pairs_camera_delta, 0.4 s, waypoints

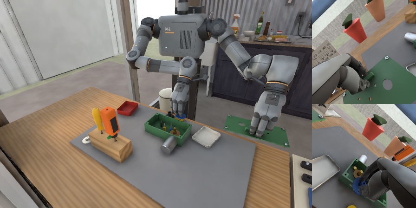R 118 40 769, 6 85 53, -56 47 -69, 5, tips 17 34 123, 24 58 125, 6 52 124, -13 41 58. L 347 89 560, 4 85 52, 56 -45 69, 6, tips 18 -37 124, 25 -60 124, 6 -58 124, -13 -38 60. Camera 548, -4 -85 -53

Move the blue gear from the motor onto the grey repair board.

R: position x=+51 y=+14 z=+46 rotation rx=+0.1 ry=-0.1 rz=+0.1 grip=-5 thumb thumb_x=+2 thumb_y=+13 thumb_z=-4 index index_x=-1 index_y=-9 index_z=-4 middle middle_x=+0 middle_y=-4 middle_z=-2 ring ring_x=+0 ring_y=+0 ring_z=-1 | L: position x=+0 y=-1 z=+0 grip=-6 thumb thumb_x=+4 thumb_y=-30 thumb_z=-13 index index_x=-1 index_y=+14 index_z=-6 middle middle_x=+0 middle_y=+14 middle_z=-7 ring ring_x=+0 ring_y=+0 ring_z=+0
